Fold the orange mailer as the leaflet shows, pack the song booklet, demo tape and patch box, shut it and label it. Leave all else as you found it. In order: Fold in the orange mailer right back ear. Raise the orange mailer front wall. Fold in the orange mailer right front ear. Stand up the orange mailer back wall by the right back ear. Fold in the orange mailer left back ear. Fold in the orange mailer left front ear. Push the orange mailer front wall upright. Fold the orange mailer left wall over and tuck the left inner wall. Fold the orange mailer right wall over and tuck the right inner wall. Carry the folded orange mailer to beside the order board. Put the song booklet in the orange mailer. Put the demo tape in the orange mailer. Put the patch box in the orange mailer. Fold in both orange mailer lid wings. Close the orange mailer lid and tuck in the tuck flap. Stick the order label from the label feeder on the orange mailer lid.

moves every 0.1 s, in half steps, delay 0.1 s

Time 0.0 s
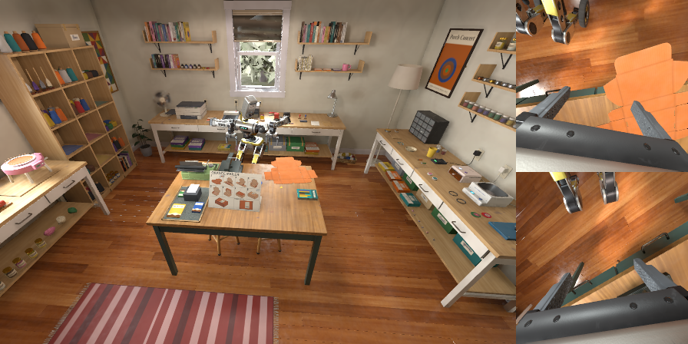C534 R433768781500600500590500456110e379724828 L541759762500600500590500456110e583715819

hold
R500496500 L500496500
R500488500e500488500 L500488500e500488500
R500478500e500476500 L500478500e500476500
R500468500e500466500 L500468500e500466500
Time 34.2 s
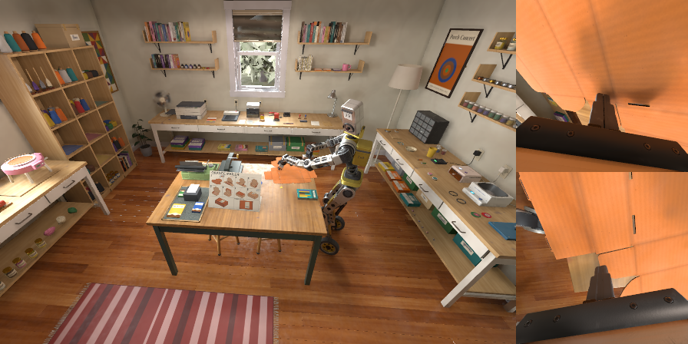C534 R627800716491600500401491492000e696750750 L558805711481587545457534416000e610741630

R478470501498500516500
R480472500498500516500
R505482502499500522500
R532494504498500527500
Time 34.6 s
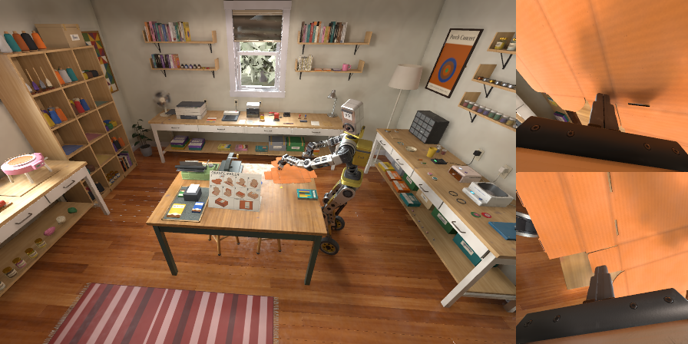C534 R623794716478598498403478493000e697749751 L558805711481587545457534416000e610740630

R544516505497500529500
R537536504498500531500
R520550502498500531500
R504552500497500528500
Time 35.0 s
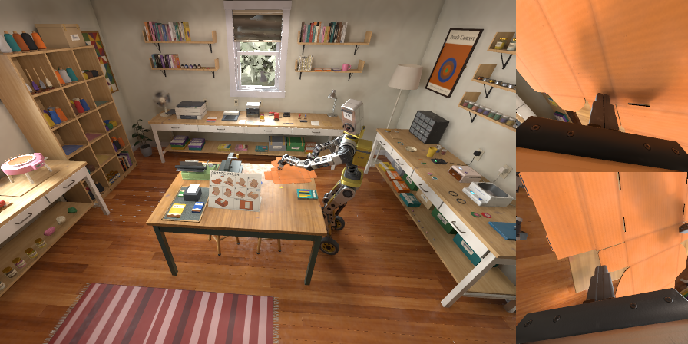C534 R632799716457590497410456493000e715748755 L558805711481587545457534416000e610740630

R487538499498500516500
R475518498
R475496498
R485482500e481494506
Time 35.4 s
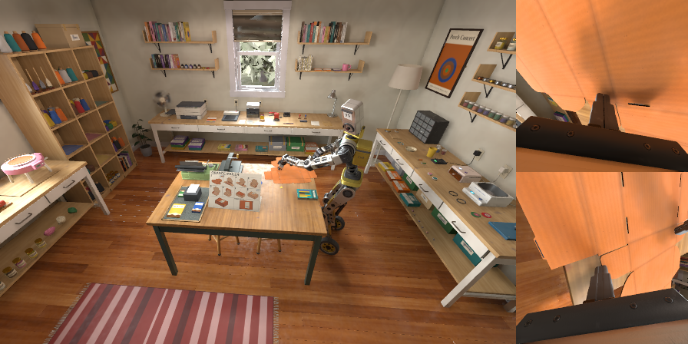C534 R628804716448585496415448494000e720751753 L558805711481587545457534416000e610740630

R485474500500500496500
R480472500501500491500
R467466499500500489500
R454464498501500487500
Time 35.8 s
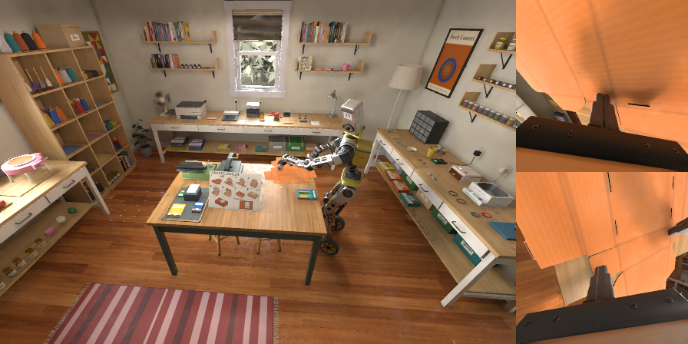C534 R625799716451587497413451494000e716750754 L558805711481587545457534416000e610740630

R442470497501500487500
R437482496501500487500
R436500497500500485500
R437516496500500485500
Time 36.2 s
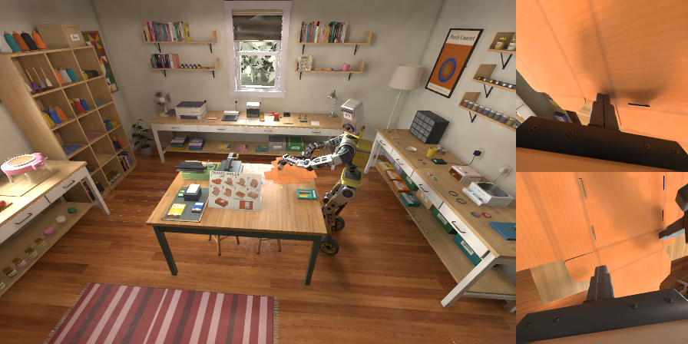C534 R613793715460592497409460493000e700750751 L558805711481587545457534416000e610740630

R442530497503500486500
R448540496503500486500
R449542498500500489500
R454540498499500494500
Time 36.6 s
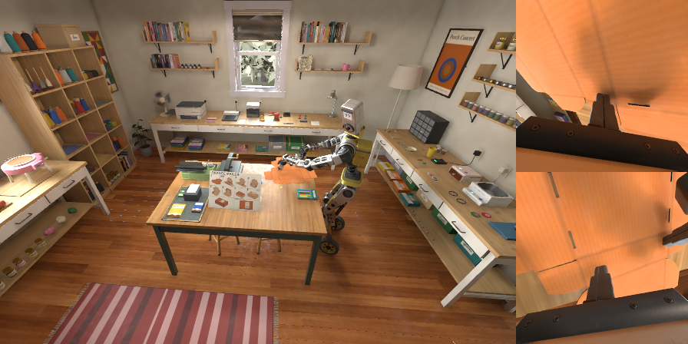C534 R600800714471596498405471493000e685751743 L558805711481587545457534416000e610740630

R471524499501500497500
R488508498
hold
hold
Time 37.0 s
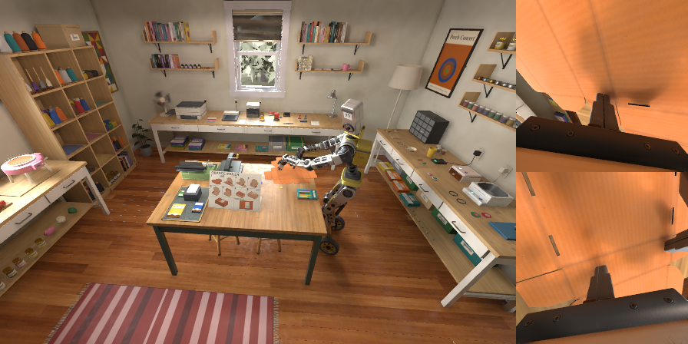C534 R595804713473596498404472493000e678750738 L558805711481587545457534416000e610740630

hold
R503498503499500498500
R524480505500500489500e502488514
R544458505502500480500e501480523
R551444507502500475500e497476523
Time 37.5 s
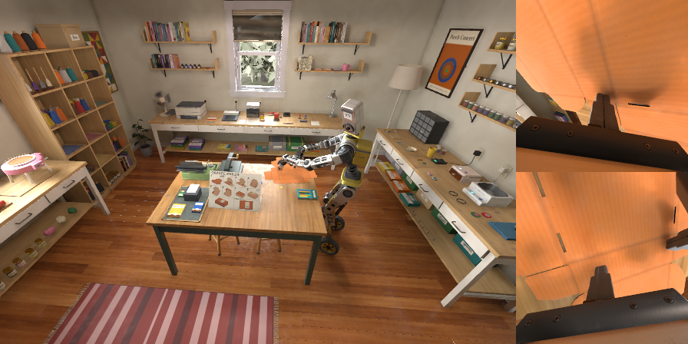C534 R599801714477597498403477493000e679750740 L558805711481587545457534416000e610740630

R545440509502500475536
R538440512500500476500
R532446508501500478500
R521464504500500485500
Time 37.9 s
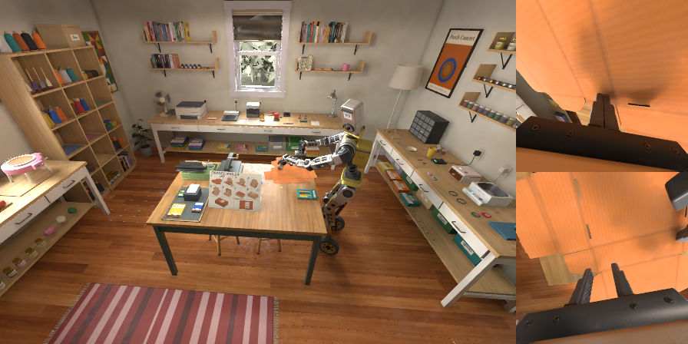C534 R608788716494600500400494492036e677744744 L558805711481587545457534416000e610740630

R510482502
R503494503500500496500
R501496502
hold
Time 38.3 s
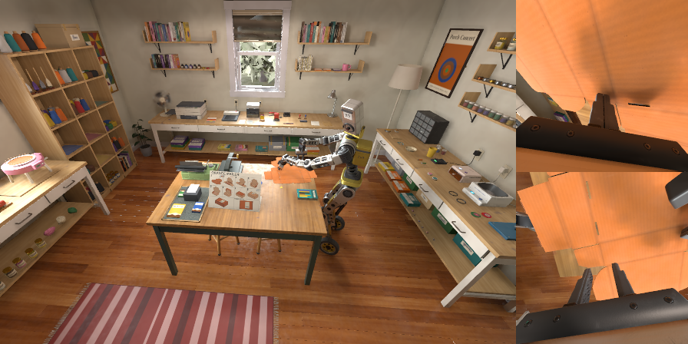C534 R611784716500600500400500492036e676742745 L558805711481587545457534416000e610740630

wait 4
R498504501
hold
hold
hold
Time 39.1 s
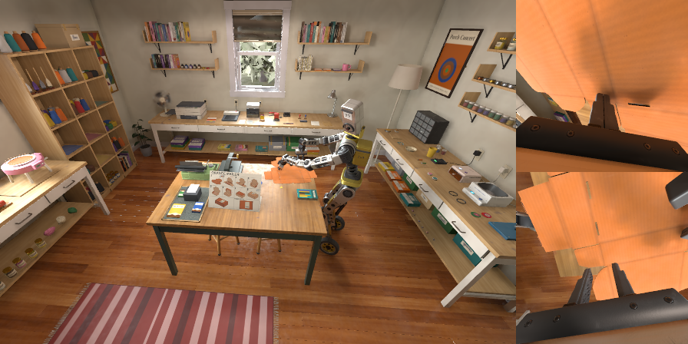C534 R611784716500600500400500492036e676742744 L558805711481587545457534416000e610740630

R536518502500502500494
R571536502
R587546504
R581548502500500500494
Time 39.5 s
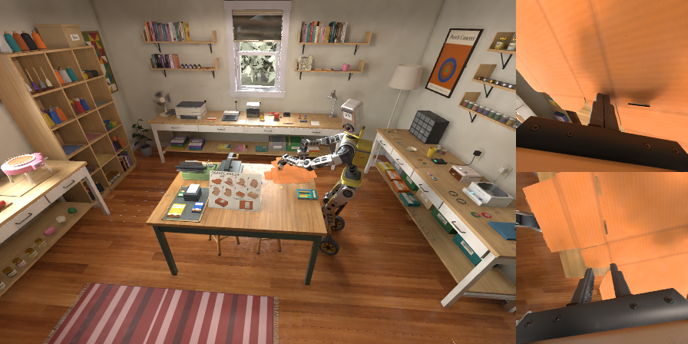C534 R618788716500600500400500493030e682745747 L558805711481587545457534416000e610740630

R561564500e560518513
R535576500499502498494e540516502
R514560503
R503536501500500500494
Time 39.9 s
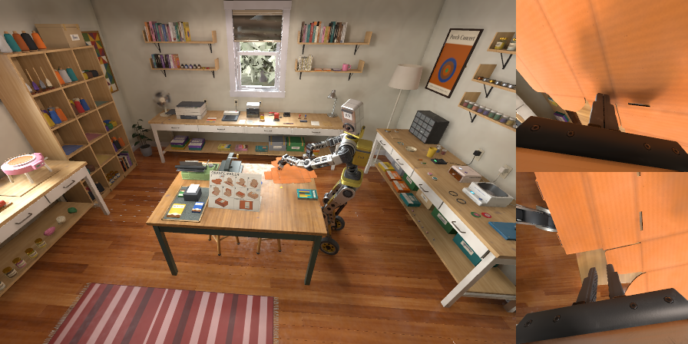C534 R631801717500600500400500494018e695750750 L558805711481587545457534416000e610740630

R500524500
R500520500500500500496
R500514500
R504514500498500496497
